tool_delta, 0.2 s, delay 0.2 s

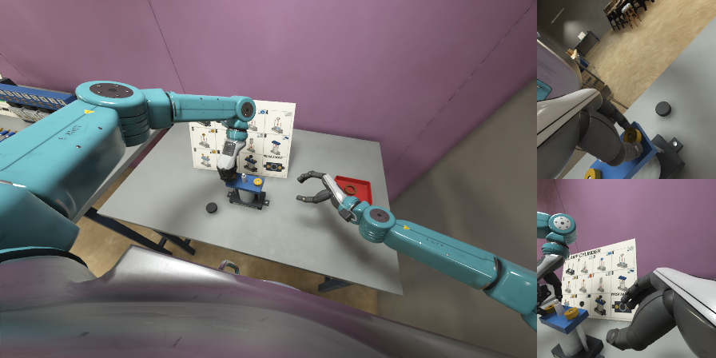R 104 481 308, -83 50 23, 15 -19 97, 46, tips 15 17 125, 21 77 125, 4 77 125. L -127 493 367, 1 100 0, 33 0 94, 11, tips 16 -29 124, 16 -64 125, 7 -45 62. Base. Head 14 54. Camera 634, 0 81 58, 100 0 0

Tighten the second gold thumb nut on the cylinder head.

R500500500500500500501t500499500m500500500 L500500499500501556489t500486496i501514496m500500500 B500500500
